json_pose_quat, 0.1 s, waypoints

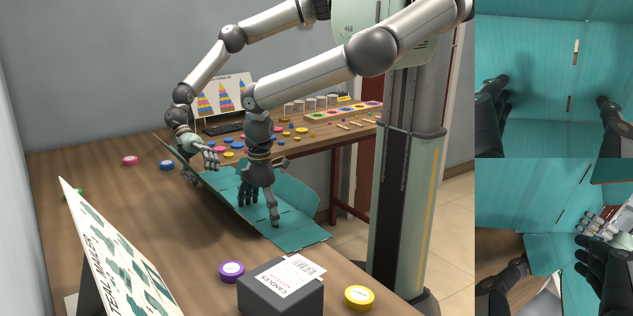R 609 -150 53, -1 82 -57, -57 46 68, 59, tips 0 -39 145, 23 38 147, 0 38 146, -23 38 147. L 546 92 18, 0 0 -100, 0 100 0, 125, tips 0 72 145, 23 -70 147, 0 -70 147, -23 -70 147. Base. Camera 1042 947 566, -42 -83 -37, -88 47 -5
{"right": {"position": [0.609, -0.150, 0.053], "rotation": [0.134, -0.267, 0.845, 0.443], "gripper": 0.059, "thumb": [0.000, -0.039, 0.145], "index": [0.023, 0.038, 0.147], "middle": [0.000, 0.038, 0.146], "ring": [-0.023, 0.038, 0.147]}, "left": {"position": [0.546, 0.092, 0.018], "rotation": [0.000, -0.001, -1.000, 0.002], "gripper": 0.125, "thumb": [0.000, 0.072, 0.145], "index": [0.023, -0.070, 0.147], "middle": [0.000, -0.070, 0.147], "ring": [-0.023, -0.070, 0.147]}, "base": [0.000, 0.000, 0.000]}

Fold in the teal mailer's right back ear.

{"right": {"position": [0.583, -0.139, 0.071], "rotation": [0.079, -0.165, 0.871, 0.455], "gripper": 0.060, "ring": [-0.023, 0.037, 0.147]}, "left": {"position": [0.543, 0.093, 0.005], "rotation": [0.000, -0.003, -1.000, 0.000], "gripper": 0.111, "thumb": [0.000, 0.060, 0.149], "index": [0.023, -0.064, 0.149], "middle": [0.000, -0.067, 0.147], "ring": [-0.023, -0.068, 0.148]}, "base": [0.000, -0.001, 0.000]}
